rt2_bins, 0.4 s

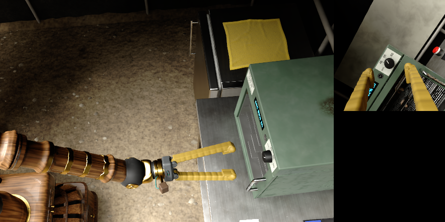R 995 6 1264, 100 4 0, 3 -63 -77, 80. Camera 806 -328 2289, 0 46 -89, 100 -7 -4

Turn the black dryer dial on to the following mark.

0 126 128 128 128 128 128 110
